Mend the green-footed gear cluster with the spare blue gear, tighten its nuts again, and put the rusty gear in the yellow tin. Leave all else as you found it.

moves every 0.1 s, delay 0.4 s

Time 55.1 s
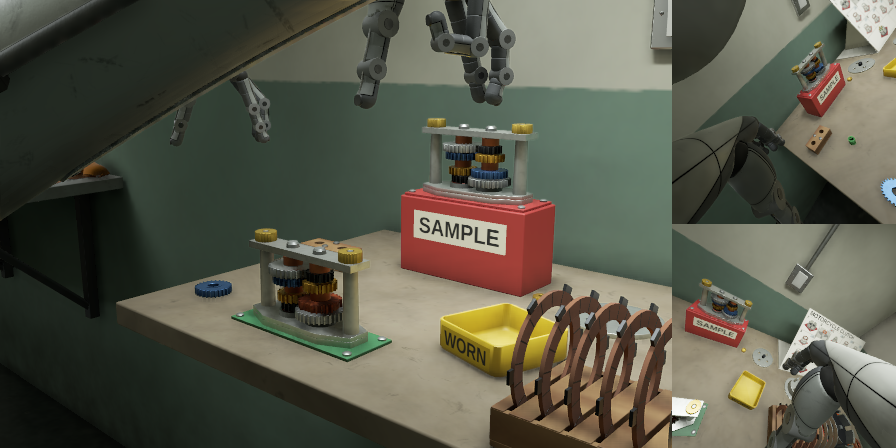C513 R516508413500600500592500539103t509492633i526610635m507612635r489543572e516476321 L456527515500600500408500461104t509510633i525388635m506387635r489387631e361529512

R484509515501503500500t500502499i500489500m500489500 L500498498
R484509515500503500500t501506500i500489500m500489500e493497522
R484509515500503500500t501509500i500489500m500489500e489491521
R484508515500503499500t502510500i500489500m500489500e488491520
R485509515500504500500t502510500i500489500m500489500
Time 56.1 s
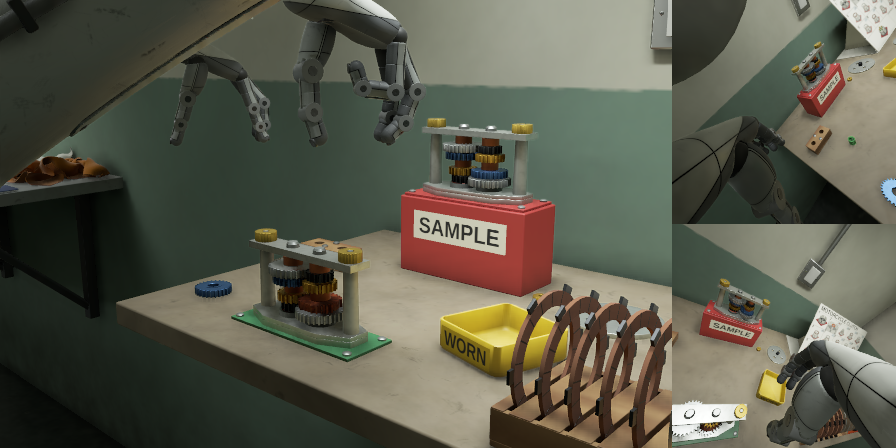C513 R500518431500600500597500526046t513517634i526578636m506579635r489543572e509472343 L456527515500600500408500461104t509510633i525388635m506387635r489387631e361528512

R484510514501503500500t500503500r500500501e485494520
R485510514501504500500t500507500i500499500m500498500r500500501e484495520
R485509515500504500500t502521496i499491498m500491497r500500497 L499499498
R485510515500503500500t500499500i500501500m500501500r500500499
R485510515501503500500t499493501r500500501
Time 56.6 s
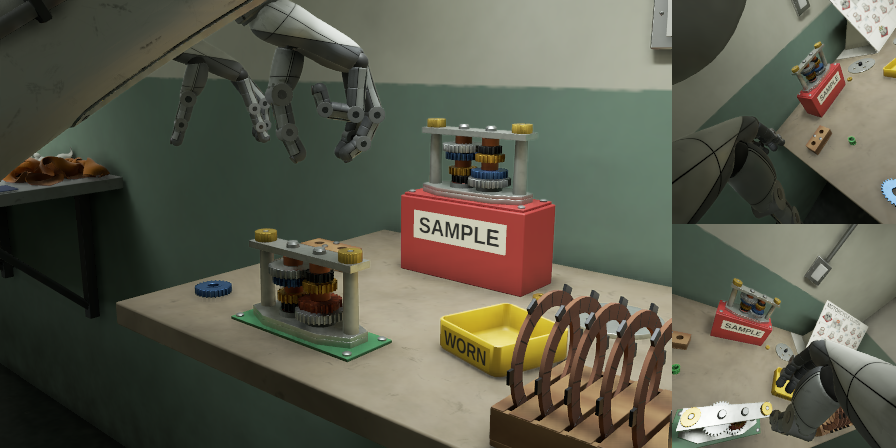C513 R492524440500600500598500520035t514524634i525574635m506575635r489543571e502472355 L456527515500600500408500461104t509510633i525388635m506387635r489387631e361528512

R485510514501503500500i501507501
R484510514500503500500e484503522
R484511514500503500500e480499521
R485511514501504499500e480500520
R487511513501504500500e484505519
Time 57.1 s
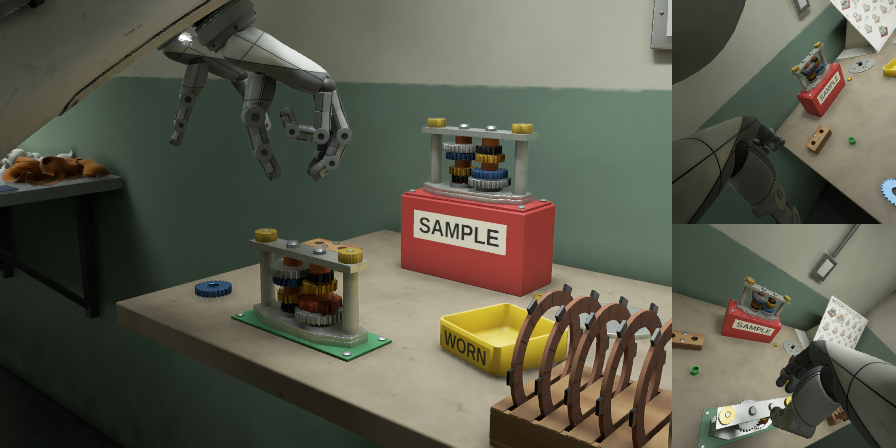C513 R484530449500600500599500513033t515526634i526575635m506575635r489543571e495473366 L456527515500600500408500461104t509510633i525388635m506387635r489387631e361528512

R489512511500503500500
R493510507500502500500
R497506502
R499502499501500500500
R499500498
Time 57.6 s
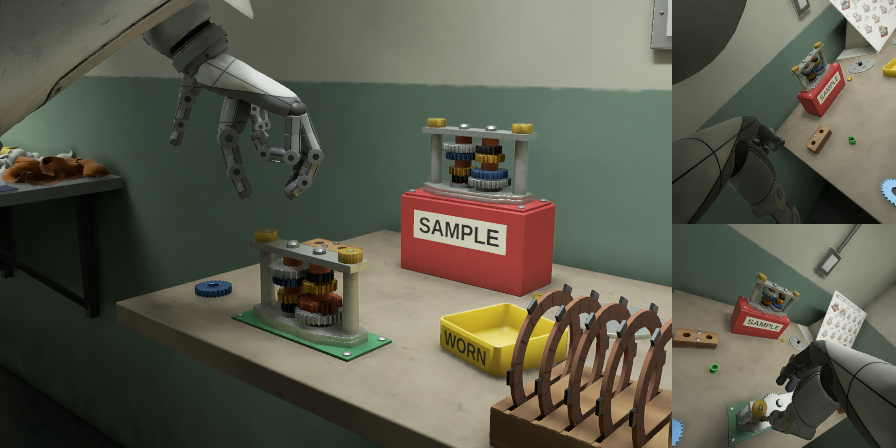C513 R477536457500600499600500507035t514525634i526576635m506576635r489543572e486474376 L456527515500600500408500461104t509510633i525388635m506387635r489387631e361528512

hold
hold
hold
hold
hold
